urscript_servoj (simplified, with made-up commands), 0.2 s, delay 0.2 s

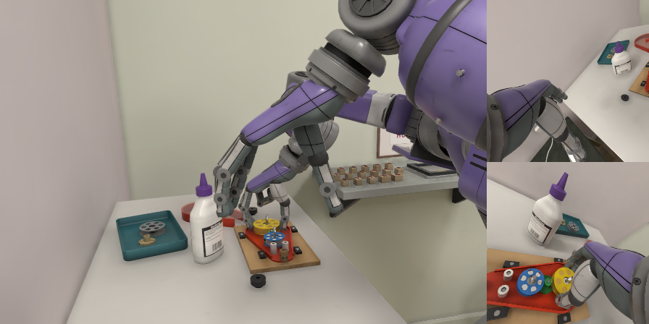R joints 139 35 -104 130 -116 93 -65, 463 -86 933, 0 0 -100, 94 -34 0, 52, tips 15 11 124, 24 78 125, 6 78 126, -11 43 56. L joints -43 105 112 118 91 -89 32, 458 285 1108, 0 0 -100, -98 20 0, 96, tips 15 12 123, 21 -106 124, 4 -106 125, -13 -107 122. Torso joints 348. Base. Camera 491 721 1261, 1 -97 -23, -100 0 -5
right: servoj([2.4245, 0.6104, -1.8164, 2.2653, -2.0206, 1.6248, -1.1364])
right: rq_move(116)
right: set_thumb([0.015, 0.011, 0.124])
right: set_index([0.024, 0.078, 0.125])
right: set_middle([0.006, 0.078, 0.126])
right: set_ring([-0.011, 0.043, 0.056])
left: servoj([-0.7423, 1.8278, 1.9510, 2.0509, 1.5907, -1.5576, 0.5608])
left: rq_move(0)
left: set_thumb([0.015, 0.012, 0.123])
left: set_index([0.021, -0.106, 0.124])
left: set_middle([0.004, -0.106, 0.125])
left: set_ring([-0.013, -0.107, 0.122])
set_torso([0.348])
set_base([0.000, 0.000, 0.0000])

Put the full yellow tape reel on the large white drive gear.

right: servoj([2.4570, 0.6051, -1.8237, 2.2624, -1.9901, 1.6198, -1.1303])
right: rq_move(82)
right: set_thumb([0.015, 0.005, 0.124])
right: set_index([0.024, 0.086, 0.125])
right: set_middle([0.006, 0.086, 0.126])
right: set_ring([-0.011, 0.042, 0.059])
left: servoj([-0.7438, 1.8262, 1.9502, 2.0522, 1.5902, -1.5559, 0.5608])
